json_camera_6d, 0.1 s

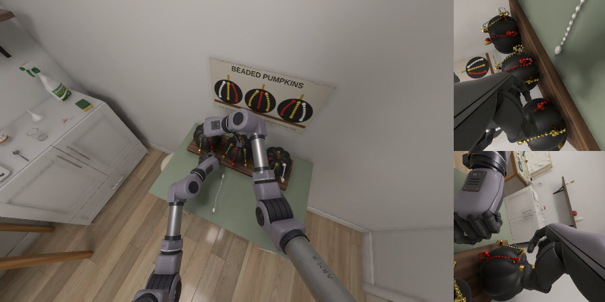R -68 -81 699, -14 -1 99, -99 9 -13, 11, tips 16 28 108, 23 65 110, 5 44 74, -11 40 66, -27 37 59. L -91 26 750, -24 -56 79, -97 16 -18, 10, tips 15 -28 108, 22 -65 110, 5 -43 74, -11 -40 66, -27 -38 59. Base. Head 0 60. Camera 1592, 0 -50 -86
{"right": {"position": [-0.068, -0.081, 0.699], "rotation": [0.087, 0.996, 0.024, -0.987, 0.090, -0.134], "gripper": 0.011, "thumb": [0.016, 0.028, 0.108], "index": [0.023, 0.065, 0.110], "middle": [0.005, 0.044, 0.074], "ring": [-0.011, 0.040, 0.066], "little": [-0.027, 0.037, 0.059]}, "left": {"position": [-0.091, 0.026, 0.750], "rotation": [0.025, 0.811, 0.584, -0.970, 0.161, -0.181], "gripper": 0.010, "thumb": [0.015, -0.028, 0.108], "index": [0.022, -0.065, 0.110], "middle": [0.005, -0.043, 0.074], "ring": [-0.011, -0.040, 0.066], "little": [-0.027, -0.038, 0.059]}, "base": [0.000, 0.000, 0.000], "head": [0.001, 1.046]}

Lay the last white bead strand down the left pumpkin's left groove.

{"right": {"position": [-0.070, -0.077, 0.699], "rotation": [0.086, 0.996, 0.022, -0.987, 0.089, -0.135], "gripper": 0.011, "thumb": [0.016, 0.028, 0.108], "index": [0.023, 0.065, 0.110], "middle": [0.005, 0.043, 0.074], "ring": [-0.011, 0.040, 0.066], "little": [-0.027, 0.038, 0.059]}, "left": {"position": [-0.093, 0.030, 0.749], "rotation": [0.024, 0.813, 0.582, -0.970, 0.159, -0.182], "gripper": 0.011, "thumb": [0.015, -0.028, 0.108], "index": [0.023, -0.065, 0.110], "middle": [0.005, -0.043, 0.074], "ring": [-0.011, -0.040, 0.065], "little": [-0.027, -0.038, 0.059]}, "base": [-0.033, 0.026, -0.026], "head": [0.001, 1.046]}
